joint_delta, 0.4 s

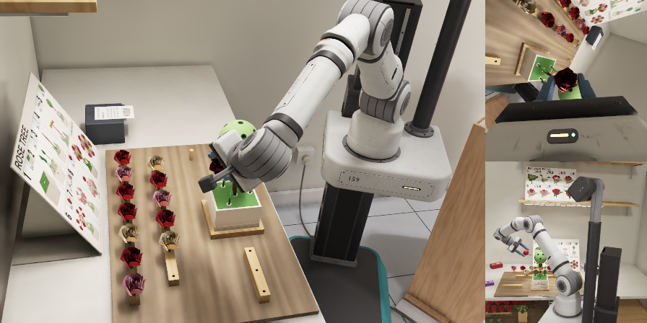R joints 24 42 74 -41 97 15, 500 -359 264, -66 -42 -62, -25 -66 71, 45. Torso joints 487. Base. Camera 1344 -227 870, -82 -9 -57, -16 98 8

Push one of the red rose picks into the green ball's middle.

R498498509492516469490 B500500500
